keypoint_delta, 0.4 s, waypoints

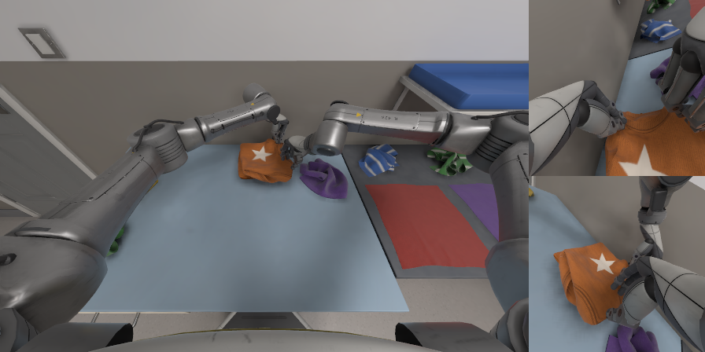R 96 477 500, -9 99 11, -43 -13 89, 37, tips 14 24 134, 27 79 137, 6 76 136, -11 76 132. L 59 479 642, -4 100 -3, -78 -6 -63, 0, tips 18 -46 134, 26 -52 135, 6 -53 136, -11 -51 132. Base. Head 0 48. Camera 1341, 0 75 67, 100 0 0

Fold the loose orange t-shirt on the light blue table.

R539508483480503530460481522t500499501i498500499m500502500r500502500 L500500501499500499499500499t505461477i492523488m499513493r500499500 B500500500
